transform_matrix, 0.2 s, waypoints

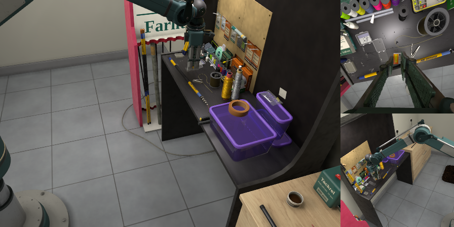R 614 930 67, 0 0 -100, 51 -86 0, 24. Camera 1118 -325 889, -34 67 -66, 89 46 1
matrix: 0.861 0.509 -0.004 0.614 0.509 -0.861 0.000 0.930 -0.004 -0.002 -1.000 0.067; gripper: 0.024

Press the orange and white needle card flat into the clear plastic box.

matrix: 0.770 0.638 -0.004 0.596 0.638 -0.770 -0.001 0.950 -0.004 -0.002 -1.000 0.061; gripper: 0.023
